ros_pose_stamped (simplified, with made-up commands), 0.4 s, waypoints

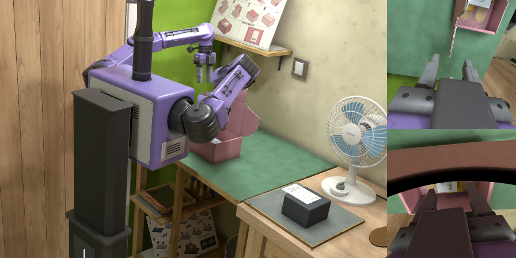R 545 39 132, 1 1 -100, -5 -100 -1, 62. L 649 216 270, -5 -14 -99, -99 15 3, 47. Base. Camera -941 -1041 864, 72 58 -38, 66 -75 10
right_pose: {position: {x: 0.5447, y: 0.0392, z: 0.1320}, orientation: {x: -1.000, y: 0.024, z: -0.006, w: 0.004}}
right_gripper: {position: 0.0620}
left_pose: {position: {x: 0.6487, y: 0.2160, z: 0.2703}, orientation: {x: 0.651, y: -0.755, z: 0.037, w: 0.063}}
left_gripper: {position: 0.0472}
base: {forward: 0.0000, left: 0.0000, turn_left: 0.000}

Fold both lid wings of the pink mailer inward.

right_pose: {position: {x: 0.5154, y: -0.0547, z: 0.2090}, orientation: {x: -0.961, y: -0.273, z: -0.023, w: 0.028}}
right_gripper: {position: 0.0470}
left_pose: {position: {x: 0.6489, y: 0.2150, z: 0.2704}, orientation: {x: 0.651, y: -0.755, z: 0.036, w: 0.062}}
base: {forward: -0.0001, left: 0.0000, turn_left: 0.000}
